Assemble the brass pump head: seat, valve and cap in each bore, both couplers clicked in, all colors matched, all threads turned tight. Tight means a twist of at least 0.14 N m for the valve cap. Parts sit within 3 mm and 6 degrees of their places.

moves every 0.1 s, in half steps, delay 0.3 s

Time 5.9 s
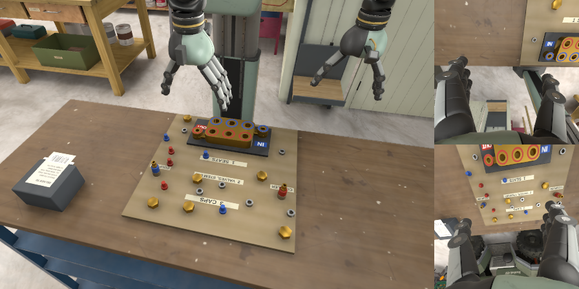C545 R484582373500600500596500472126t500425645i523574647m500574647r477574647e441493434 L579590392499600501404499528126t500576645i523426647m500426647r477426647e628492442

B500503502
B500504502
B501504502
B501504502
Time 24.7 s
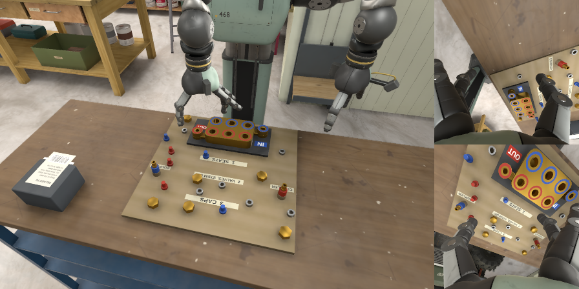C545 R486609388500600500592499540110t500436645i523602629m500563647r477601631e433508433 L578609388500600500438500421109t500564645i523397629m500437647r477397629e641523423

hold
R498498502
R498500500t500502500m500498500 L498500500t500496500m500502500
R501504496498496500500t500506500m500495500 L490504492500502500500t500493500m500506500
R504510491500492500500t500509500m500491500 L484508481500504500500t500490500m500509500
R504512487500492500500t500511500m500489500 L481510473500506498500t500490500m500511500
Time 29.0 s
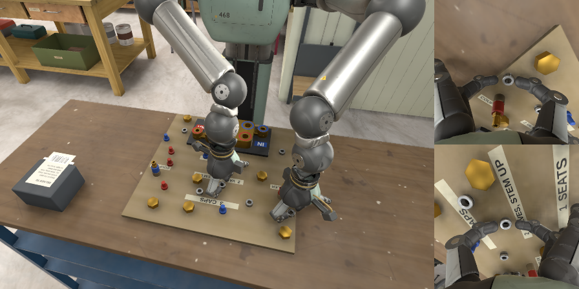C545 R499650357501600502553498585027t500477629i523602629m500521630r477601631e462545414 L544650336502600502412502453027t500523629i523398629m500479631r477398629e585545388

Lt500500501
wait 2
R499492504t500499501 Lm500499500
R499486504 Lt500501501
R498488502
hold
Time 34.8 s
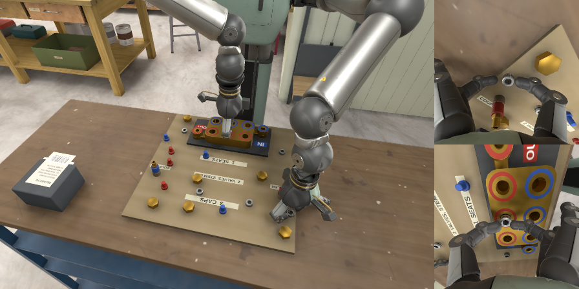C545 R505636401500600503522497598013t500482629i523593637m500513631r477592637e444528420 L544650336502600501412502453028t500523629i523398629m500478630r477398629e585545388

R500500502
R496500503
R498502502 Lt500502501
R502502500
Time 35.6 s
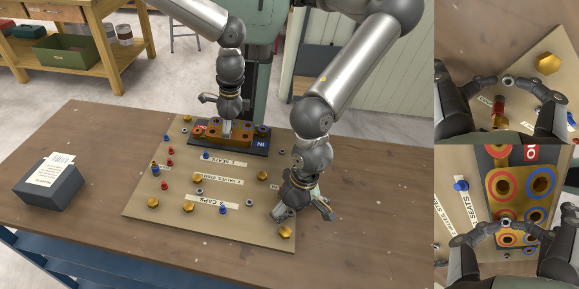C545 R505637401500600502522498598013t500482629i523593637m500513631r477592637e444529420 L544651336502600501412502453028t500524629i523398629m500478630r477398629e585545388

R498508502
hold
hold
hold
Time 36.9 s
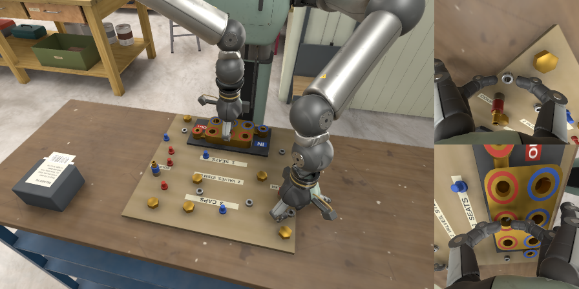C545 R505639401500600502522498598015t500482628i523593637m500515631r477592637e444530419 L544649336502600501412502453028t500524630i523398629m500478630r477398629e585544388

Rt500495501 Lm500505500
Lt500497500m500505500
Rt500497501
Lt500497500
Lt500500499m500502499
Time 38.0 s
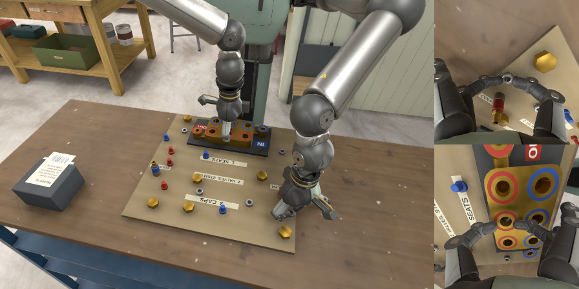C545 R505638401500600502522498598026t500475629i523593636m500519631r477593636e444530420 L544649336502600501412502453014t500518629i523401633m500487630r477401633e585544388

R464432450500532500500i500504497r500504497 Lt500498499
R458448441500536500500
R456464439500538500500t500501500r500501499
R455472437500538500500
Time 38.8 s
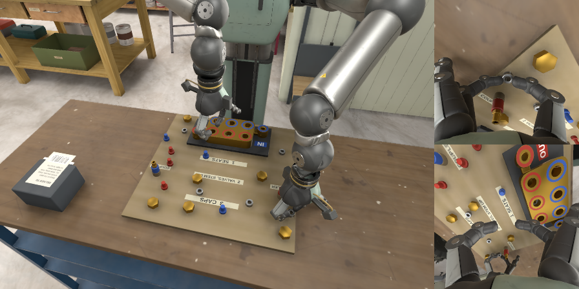C545 R491618380502600502560497580027t500477629i523602629m500521631r477601631e436522424 L544648336502600502412502453013t500518629i523407637m500487630r477407637e585543388

R458496439500538500500 L483412550500486500500
R458500441498536500500e522516488 L478428574500476500500
R459506445498534500500e526516487 L472446589502470500500
R463510448498532500500e528526484 L468458596502468500500e515464513
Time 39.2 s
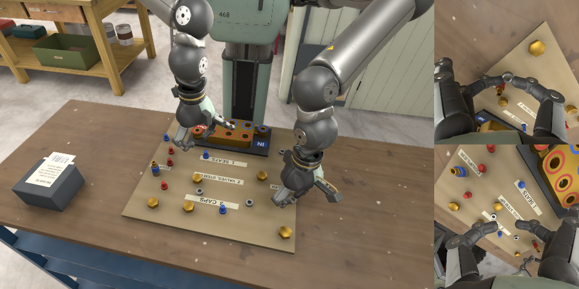C545 R481617366502600502581497559027t500477629i523602630m500521631r477601631e438524423 L542632341502600501415502447013t500518629i523407637m500487630r477407637e591534391

R472518461498526500500 L465470603502466500500e509466513
R481526477498516500500r500503497 L466478606502466500500e503480507
R492522491 L464486607502466500500e497478507
R498510500 L465494605502464500500e489480504
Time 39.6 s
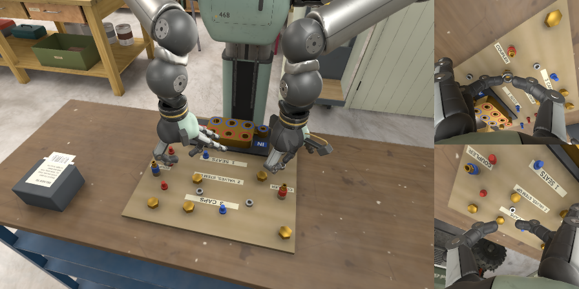C545 R473620354502600501592497538027t500477629i523602630m500521631r477601631e442529420 L536623361502600501430502429013t500518629i523407637m500487630r477407637e596526394

L464500607502464502500
L463508605502466502500
L466526588502472500500
L469544561502480500500
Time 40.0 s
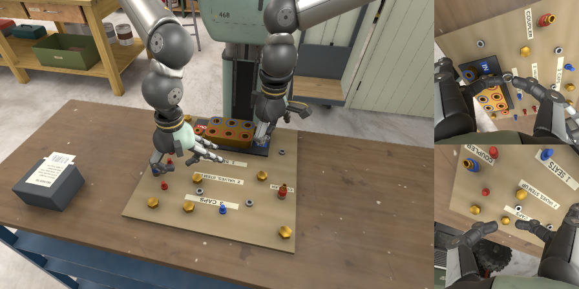C545 R472623353502600501593498536027t500477629i523602630m500521631r477601631e442531419 L528621384501600501451502413013t500518629i523407637m500487630r477407637e596523395

L473552538500488500500
L479546518
L489530508
L497512505
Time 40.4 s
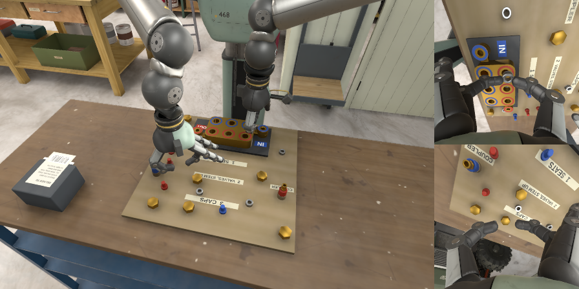C545 R472623353502600501593498536027t500477629i523602630m500521631r477601631e443531419 L522630398501600502466502406013t500518629i523407637m500487630r477407637e588529392

hold
L500498502
hold
hold
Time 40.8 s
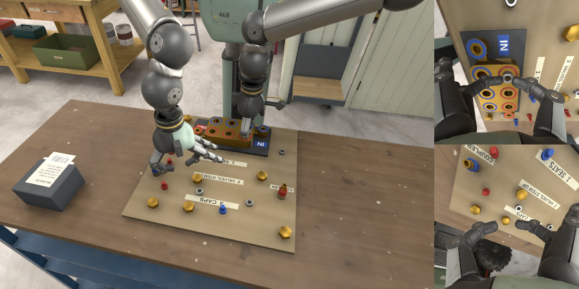C545 R472623353502600501593498536027t500477629i523602630m500521631r477601631e442531419 L520634399501600502466502406013t500518629i523407637m500487630r477407637e586531391

hold
hold
L500498502
R501498504
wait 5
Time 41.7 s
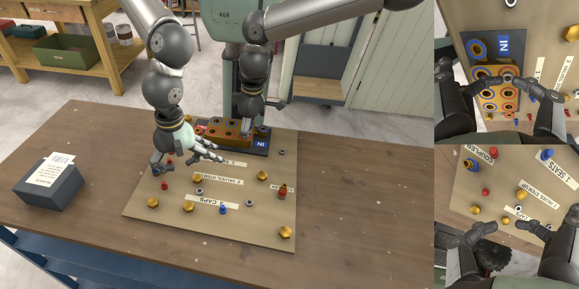C545 R472623353502600501593498536027t500477629i523602630m500521631r477601631e442531419 L520634399501600502466502406013t500518629i523407637m500487630r477407637e586531391

R509510502 L496506503
R520526500 L493512503e489506496
R532542496 L493514503e487506496
R538552495 L493512503e489504498
R536552495 L493508505
R530546496 L493502505
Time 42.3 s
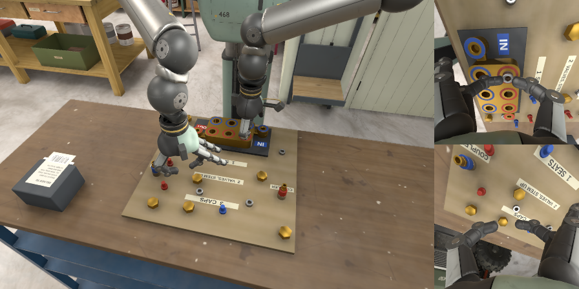C545 R476628352502600501593498536027t500477629i523602630m500521631r477601631e446534418 L519636399501600502466502406013t500518629i523407637m500487630r477407637e584532390

R518536501 L497498505
R509526502 L502500502
R503514504 L500500502
L497500505
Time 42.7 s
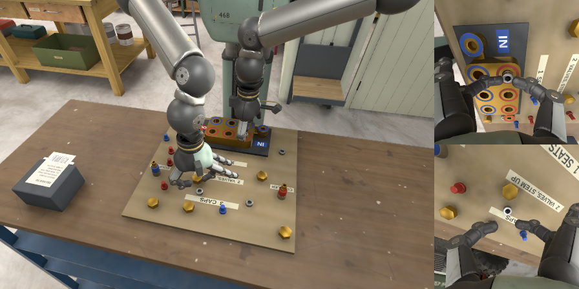C545 R483639351502600501593498536027t500477629i523602630m500521631r477601631e452542415 L518638400501600502466502406013t500518629i523407637m500487630r477407637e583533390

R498498502 L496500503
L502500502
L500500502
L495502505
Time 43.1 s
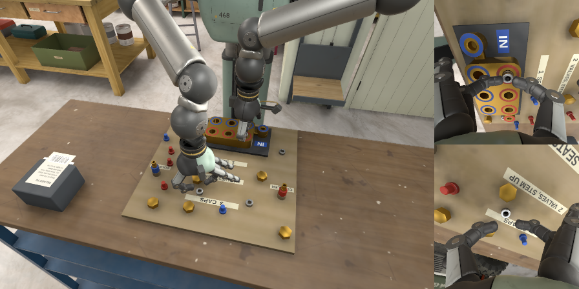C545 R483641351502600501593498536027t500477629i523602630m500521631r477601631e453543415 L518638400501600502466502406013t500518629i523407637m500487630r477407637e583533390

L496502503
L502504502
L502506502
L500508502
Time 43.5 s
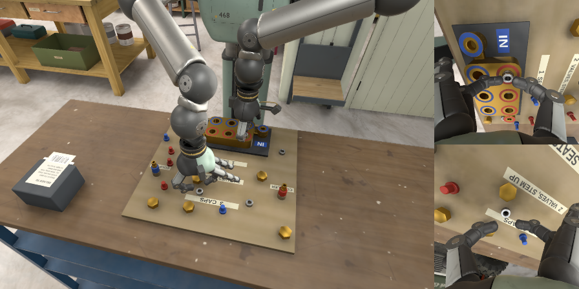C545 R483641351502600501593498536027t500477629i523602630m500521631r477601631e453543415 L518639400501600502466502406013t500518629i523407637m500487630r477407637e582533390

L500506502
hold
hold
hold
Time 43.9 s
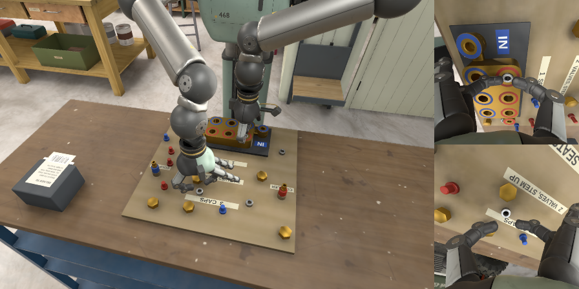C545 R483640351502600501593498536027t500477629i523602630m500521631r477601631e453543415 L518640400501600502466502406013t500518628i523407637m500487630r477407637e583534390

hold
L500498502
hold
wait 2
R499512506 Lt500499500m500502499
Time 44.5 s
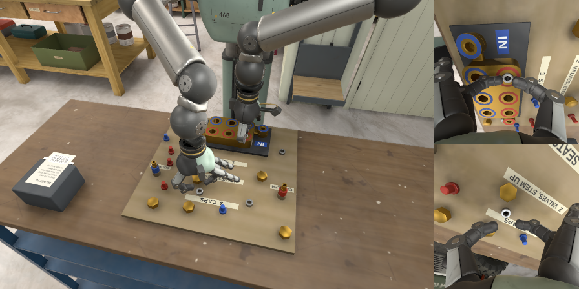C545 R483641351502600501593498536027t500477629i523602630m500521631r477601631e453543415 L518640400501600502466502406013t500518628i523407637m500487630r477407637e583534390

R500526508 Lt500499500m500501500
R500530508 Lt500501500m500499500
R499524504
R501516504 Lt500502500m500498500
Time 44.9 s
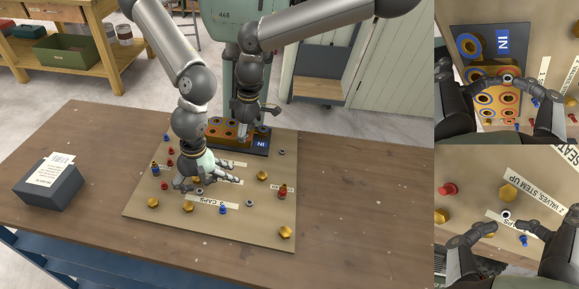C545 R483644351502600501593498536027t500477629i523602630m500521631r477601631e452545415 L518640400501600502466502406013t500518628i523407637m500487630r477407637e583534390

R501510504 L500498502t500502500m500498500
R501504504 L510490500500498500500t500505500m500496500
L524482495t500502500i500499500m500499500r500499500
L548482487500496500500t500504500i500495496m500495500r500495496
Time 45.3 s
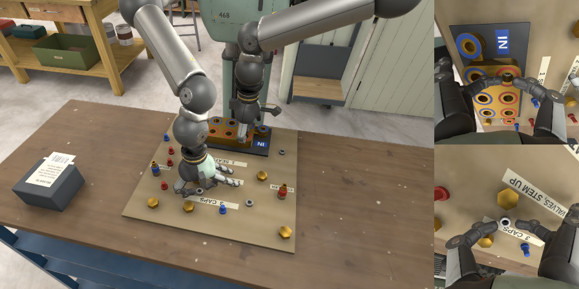C545 R483648351502600501593498536027t500477629i523602630m500521631r477601631e453548415 L518640399501600502466502406016t500519628i523407637m500485631r477407637e583534390

L573488480500494500500i500493495m500495500r500493495
L589496475500492500500t500502501i500493494r500493494
L589502475500492500500e582504523
R498498502 L579506479500494500500i500497497r500497497e574504524
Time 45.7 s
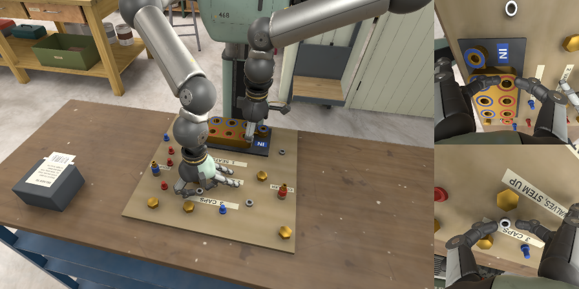C545 R483648352502600501593498536027t500477629i523602630m500521631r477601631e453548415 L528637396501600502469502405024t500522628i523403634m500481631r477403634e594533392

L564510482500494500500i500498498r500498498e555508520
L539516490500496498500
L516520497
L504514499
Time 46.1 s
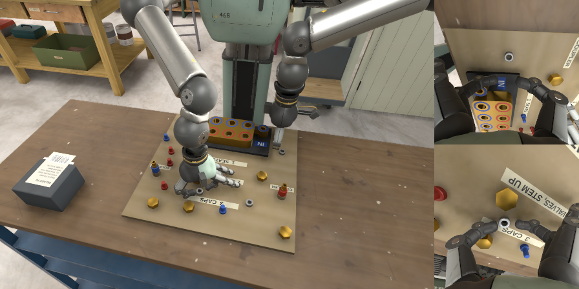C545 R484648351502600501593498536027t500477629i523602630m500521631r477601631e453548415 L546638391500600502474502404027t500524629i523399630m500479631r477399630e611534397

L500504500
hold
hold
L499498504
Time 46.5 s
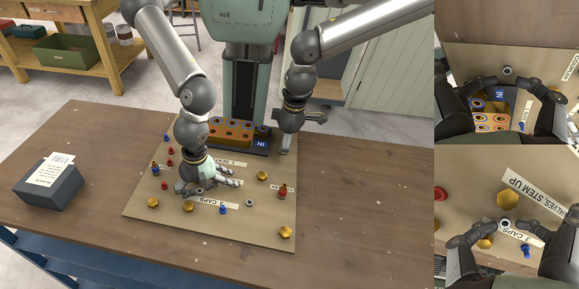C545 R483648351502600501593498536027t500477629i523602630m500521631r477601631e453548415 L548641390501600502474502403027t500524629i523398629m500479631r477398629e612535397

hold
hold
hold
hold
hold
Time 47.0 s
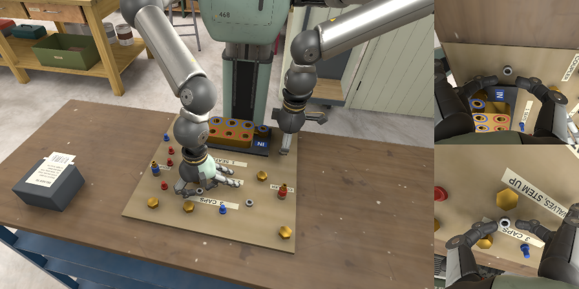C545 R483648351502600501593498536027t500477629i523602630m500521631r477601631e453548415 L548641390501600502474502403027t500524629i523398629m500479631r477398629e612535397

L496498503
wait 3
Rt500504500m500496500r500502498 L496512503
Rt500505500m500495500 L494526503
Rm500495500 L495530505
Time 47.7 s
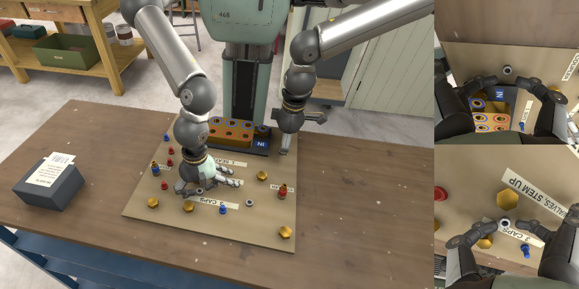C545 R483648351502600501593498536027t500477629i523602630m500521631r477601631e453548415 L548641390501600502474502403027t500524629i523398629m500479631r477398629e612535397

Rt500504500m500495500 L496526503
Rt500503500m500495500 L498518502
Rt500503500 L498510502
Rt500499499m500498499
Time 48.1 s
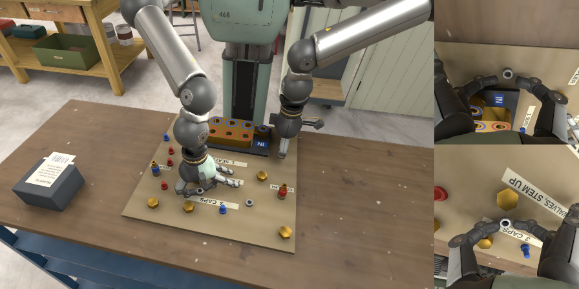C545 R483648351502600501593498536018t500481629i523602630m500516631r477600632e453548415 L547647391501600502474502403027t500524629i523398629m500479631r477398629e610539395

Rt500500499i500498502m500498498r500500499
Rt500502499i500497503m500496498r500499501
R499496504t500502499i500496503r500499501
R499476506i500497503
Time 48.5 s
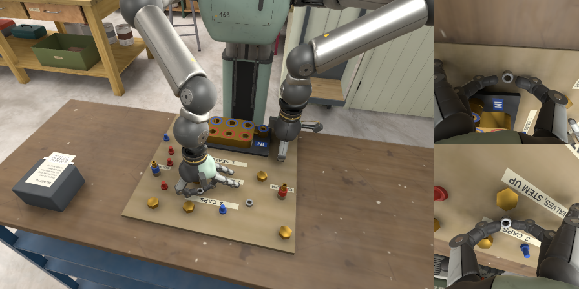C545 R483648351502600501593498536015t500481629i523602630m500514631r477599632e453548415 L547649391501600502474502403027t500524629i523398629m500479631r477398629e610540395

R498454511500496500500i500498502r500499500
R500434531500486500500t500502499i500496503
R500426555500476500500i500498502
R499436569500468500500i500499500r500496503 L499498504
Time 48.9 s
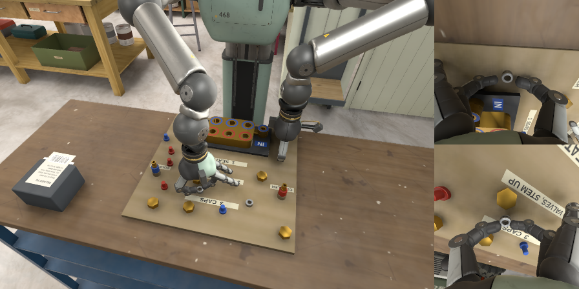C545 R483643352502600501593498537013t500482629i523598633m500513630r477598634e451545415 L547649390501600502474502403027t500524629i523398629m500479631r477398629e610540395

R500454575502464500500
R503468577502462500500e461460522
R505476577502462500500e467466521
R505482578500462500500e467472521
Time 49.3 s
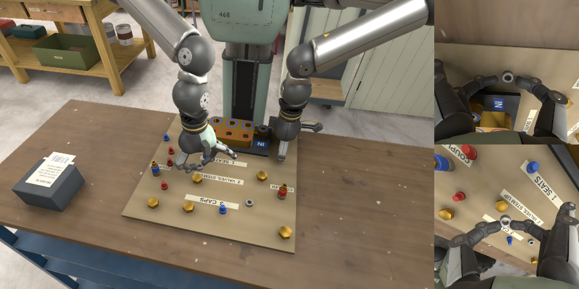C545 R484630366502600501582498557013t500482629i523593637m500513630r477594636e439532420 L547649391501600502474502403027t500524629i523398629m500479631r477398629e610540395

R505486577500464500500
R503490577502464500500
R503494577502462500500
R505500577502462500500
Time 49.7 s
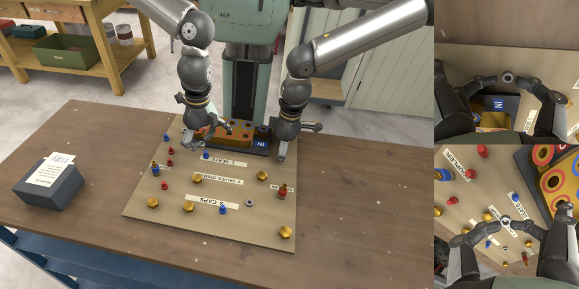C545 R485626382501600501563499578013t500482629i523592638m500513630r477592637e432525425 L547649391501600502474502403027t500524629i523398629m500479631r477398629e610540395

R506502574500464500500
R505510568500468500500e491496506
R507520558502472500500e498500500
R508528533502484500500
